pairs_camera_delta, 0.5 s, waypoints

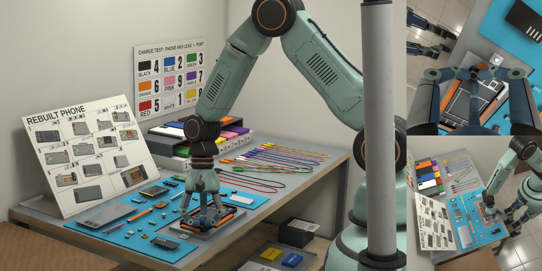R -2 233 1417, 0 100 4, -84 -2 55, 16, tips 0 -16 132, 14 8 132, -14 8 133. Base. Camera 614, 1 -96 -26

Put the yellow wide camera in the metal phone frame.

position x=-3 y=-12 z=-3 rotation rx=+0.4 ry=-0.5 rz=+0.1 grip=+5 thumb thumb_x=+0 thumb_y=-3 thumb_z=+0 index index_x=+2 index_y=+1 index_z=+0 middle middle_x=-3 middle_y=+1 middle_z=+0
